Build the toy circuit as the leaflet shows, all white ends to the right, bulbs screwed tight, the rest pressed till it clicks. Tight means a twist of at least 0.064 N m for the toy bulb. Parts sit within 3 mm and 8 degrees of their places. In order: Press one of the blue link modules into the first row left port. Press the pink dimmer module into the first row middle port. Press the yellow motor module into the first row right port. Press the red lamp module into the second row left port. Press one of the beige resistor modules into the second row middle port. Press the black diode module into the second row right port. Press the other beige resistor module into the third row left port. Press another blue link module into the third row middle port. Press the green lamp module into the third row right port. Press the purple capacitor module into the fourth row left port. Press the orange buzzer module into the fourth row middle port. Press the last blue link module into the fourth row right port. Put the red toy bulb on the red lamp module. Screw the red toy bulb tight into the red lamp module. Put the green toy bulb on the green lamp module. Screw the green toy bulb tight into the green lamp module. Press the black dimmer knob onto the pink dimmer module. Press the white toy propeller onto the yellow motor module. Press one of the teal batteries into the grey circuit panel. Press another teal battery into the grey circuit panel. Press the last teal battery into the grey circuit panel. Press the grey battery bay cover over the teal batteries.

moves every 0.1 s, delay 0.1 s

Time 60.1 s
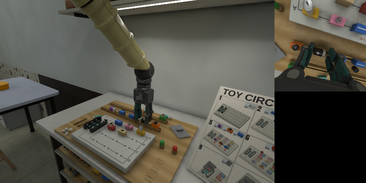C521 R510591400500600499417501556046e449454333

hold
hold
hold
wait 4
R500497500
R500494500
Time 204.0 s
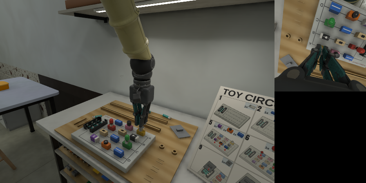C521 R507578374501600499415501553008e463431306

hold
hold
hold
R499499500
R499497500
R499494500
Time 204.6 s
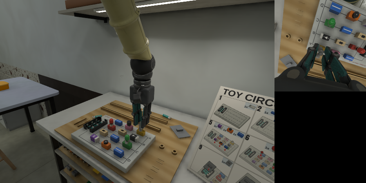C521 R507579374501600499415501553022e463431306

R499491500
R498488501
R491487506499503501500
R483489513497506502512
R472494522495509503500
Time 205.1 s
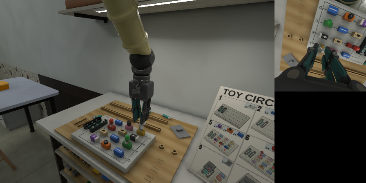C521 R505574375500600499416501555022e461429305

R464499527495512504500
R463503529495513505500
R463505529495513506500
R463507528495513506500
R462509528496513506500
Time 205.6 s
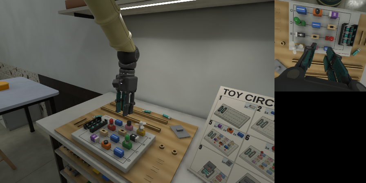C521 R487573388491599490430501571034e449433317

R462509529496513506500
R462510529497512506500
R463512527497513506500
R464513526497513507500
R465514527498513507500
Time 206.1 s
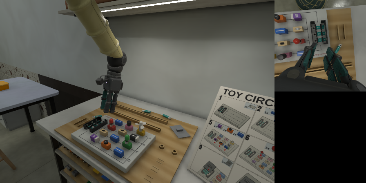C521 R465579403478596485449502586034e441443329

R467516525499512506500
R473516520499510505500
R480514515499507504500
R488511509500505503500
R495508504
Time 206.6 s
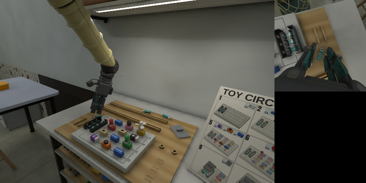C521 R449587414466593487467502594034e438453337

R498504501
R498501500
R499500500
hold
R501500499
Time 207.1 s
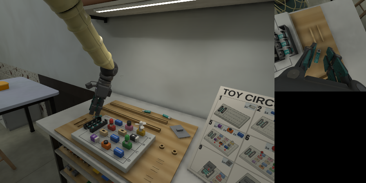C521 R447590416464593488469501595034e438455338

hold
hold
hold
R500504498500500500487
R500508497500499500500
R500510497
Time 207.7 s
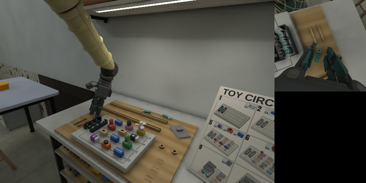C521 R447590415464593488469501595034e439455338

R500510499
R500508500
R500505500500500500486
hold
hold
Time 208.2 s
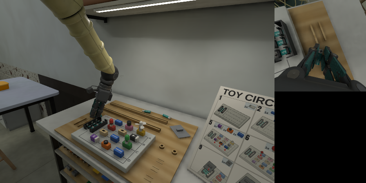C521 R448595414464593487468501595014e440458339

hold
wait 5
R499498500
R500495500500499500500
R501485498500494500500
R502477494500486500500
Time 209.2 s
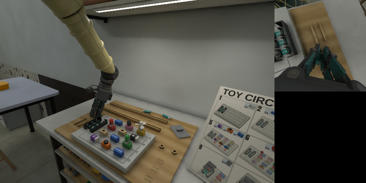C521 R448593414465593487467501594013e439457339

R503475488500472500500
R505478483500459500500
R506484482499453500500
R506489481499451499500
R506493480499451499500
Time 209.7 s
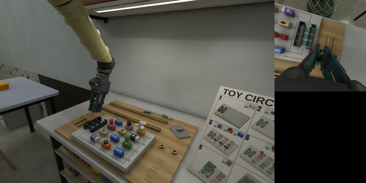C521 R451582407480593468416500554013e439452336

R505495479499452499500
R505497478500452500500
R506499478500452500500
R506500478500451499500
R505501478500453499500
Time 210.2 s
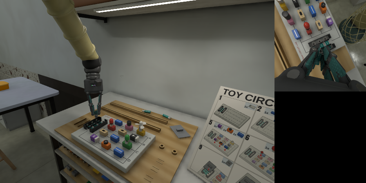C521 R455581395513593464406500466013e434443332

R504502481499461499500
R503503485499469500500
R502504490500480500500
R501504494500489500500
R500502497500495500500
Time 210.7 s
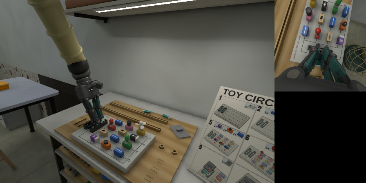C521 R457582387531592477441500419013e432435326

R500500499500498500500
R500500500
hold
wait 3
R499501500
R499504501
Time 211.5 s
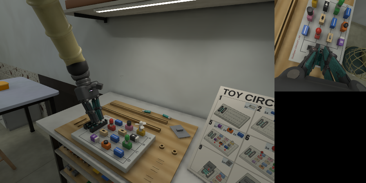C521 R457583387532592478443500418013e432435325

R499506501
R499507500
R499507499
R500505499
hold
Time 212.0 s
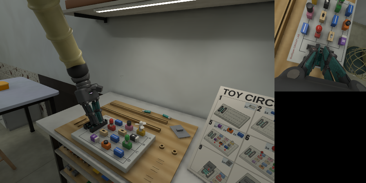C521 R457586387532592478443500418013e431436327

hold
R500501500500500500514
R500501500500500500504
hold
hold
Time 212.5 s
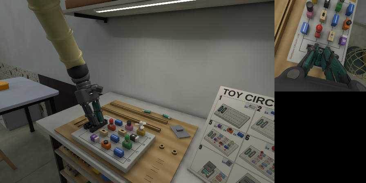C521 R457586387532592478443500418017e432437327

hold
hold
R500500499
R500499499e503499498
R501496499
R501492500
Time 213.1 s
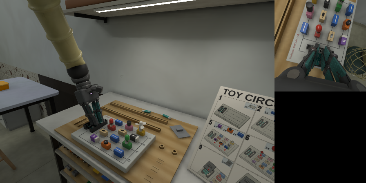C521 R457586387532592478443500418017e432437327

R499492500504500504500
R496495502510500512500
R496498503514500519489
R497502503515500521500
R497503503512500516500
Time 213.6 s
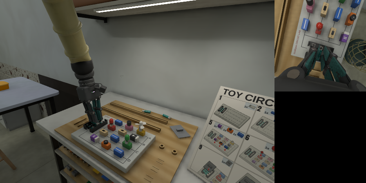C521 R456584388512599492443500418007e447433318

R498501502506500508500
R497500500
R499503499
R501507499
R501508500
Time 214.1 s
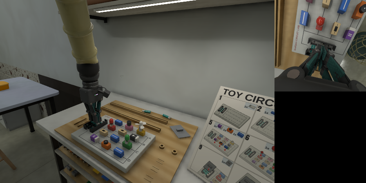C521 R455585388501600500443500418003e462435311

R500507500
R499507499
R500506499
R499505500
hold
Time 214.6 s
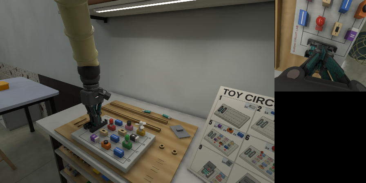C521 R455587388501600500443500418000e462436312

hold
R499502500500500500506
R499499500
R499496500
R501491500
R506482501
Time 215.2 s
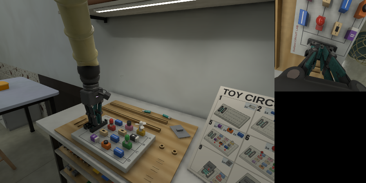C521 R455587388501600500443500418012e462436312

R513476503501501501522
R528476509502502503500
R542481513503503504500
R549489516504503505500
R550495516504503505500
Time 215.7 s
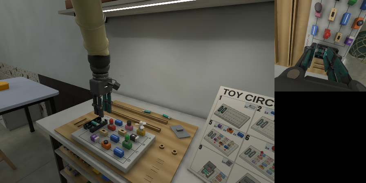C521 R467576392497600503441500419034e471435303

R550500516504503505500
R550503516505504505500
R550505516505504504500e533532491
R550506516505503504500
R550508516505503504500
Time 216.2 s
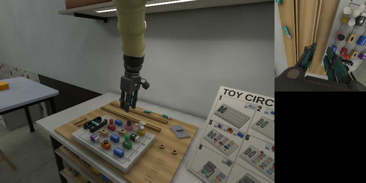C521 R494576402487599510436500423034e492451298

R549509516505504504500
R549510517505504504500
R549512516505503504500
R548514516505503504500
R546514515505504503500
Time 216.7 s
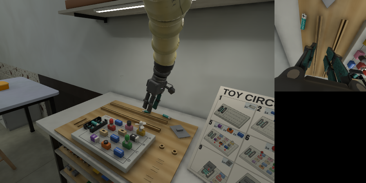C521 R522581412479596519431499427034e503471298

R538513513505503502500
R528512510504502502500
R516509507
R508506504502501500500
R502502502
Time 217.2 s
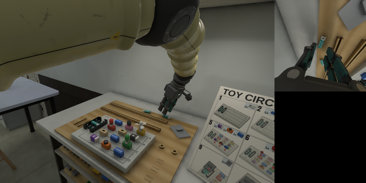C521 R541589419475593525428499430034e506489304

R498500501
R497499502
hold
hold
hold
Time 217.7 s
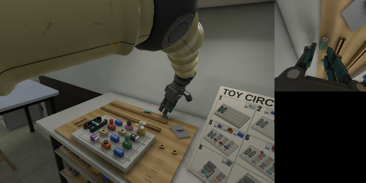C521 R541590420475593526428500431034e506490304

R498503500500502500487
R497508499500503500500
R498510499
R500509499500501500500
R500507499
R499504500
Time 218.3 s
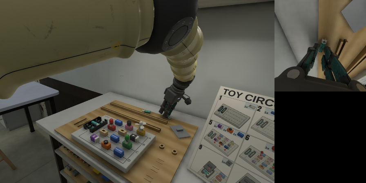C521 R541594419476593527426500433021e506491304

R499501500
hold
R499499499500500500486
hold
hold
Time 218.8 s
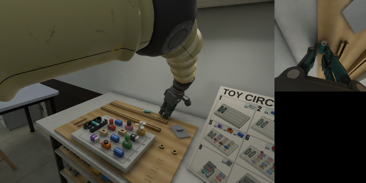C521 R541595419476593527426500433020e506492305

hold
hold
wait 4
R500497500
R498494500
R492488498500499499500
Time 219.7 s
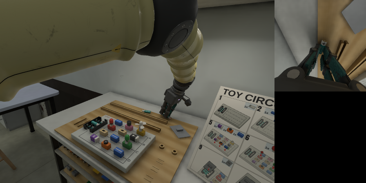C521 R541595419476593527426500433013e506492305

R483482496
R470480492500498500500
R459482489500496500500
R454485488499496500500
R452488488499496501500
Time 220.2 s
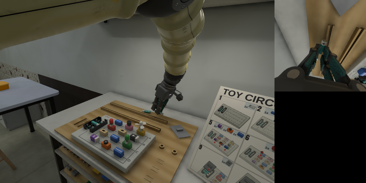C521 R526586415476593527428501430013e507480298

R452491488499496501500
R452493488500496501500e497479489
R451493488500496500500e496481490
R451494487499496500500e494481493
R451495488499496501500e492481497
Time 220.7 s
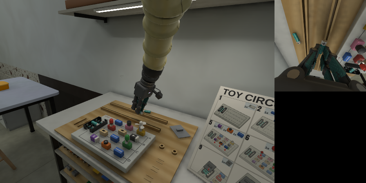C521 R500582407474593525433501425013e505466291

R451496489500496501500
R452498488500496500500
R452498487499496500500
R451499488499496501500
R452500489500496501500
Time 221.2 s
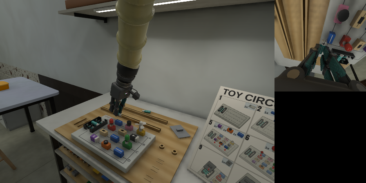C521 R474581400472593523439501421013e499455291

R461502490500496500500
R470503492
R481504495
R489503498500499501500
R494502499
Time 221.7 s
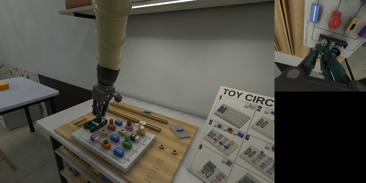C521 R458582395471593521442501418013e493449294

R498501500
hold
hold
hold
R500500499
hold
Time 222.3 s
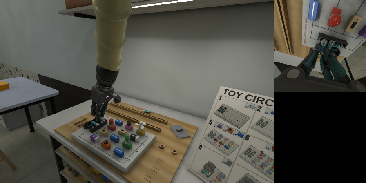C521 R457583395470593521443500418013e493450294

R500500500
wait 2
R499500500
R499502500
R499505501
R499507501
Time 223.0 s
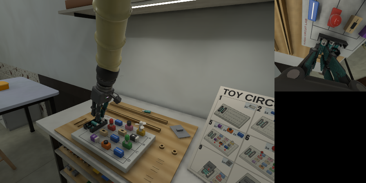C521 R457584395470593521443500418013e493450294

R499506500
R499504499
hold
R500500500
hold
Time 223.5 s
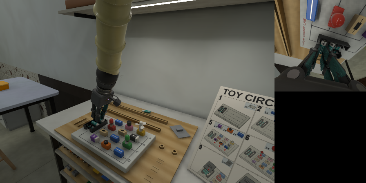C521 R457586395470593521443500418013e494451296

hold
R500500500500500499514
R500500500500500499504
hold
R500501500
hold
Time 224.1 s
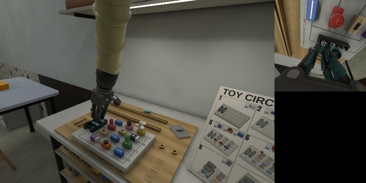C521 R457586395470593521443501418017e493451296

R499500500
R499499500
R499498500
R499495501
R499491500
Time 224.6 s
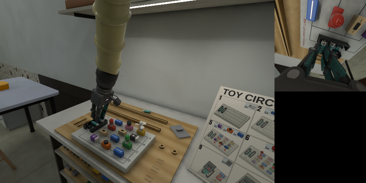C521 R457586395471593521443501418017e493451296

R500491499497499496500e491491503
R503495497490500488500e472482518
R504500497486500481489e453476534
R503503497485500479500e440476543
R502504497488500484500
